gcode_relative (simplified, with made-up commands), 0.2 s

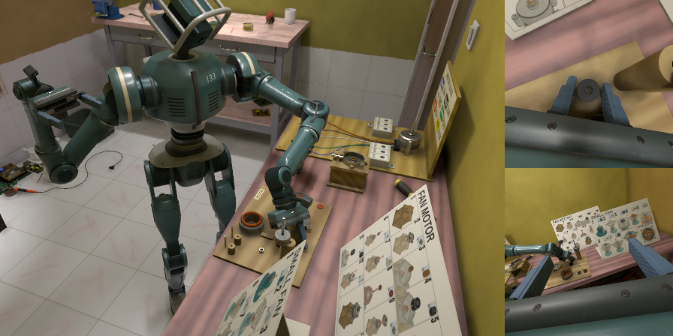R 282 -352 380, 85 53 -7, 53 -85 -2, 110. L 632 120 28, 58 4 -81, 8 -100 1, 37. Base. Camera 1212 -329 804, -73 37 -57, 44 90 3

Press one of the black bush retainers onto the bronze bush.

T2 G91 G1 X0.0 Y0.0 Z0.0 A0.0 B0.0 C0.0 S23.1
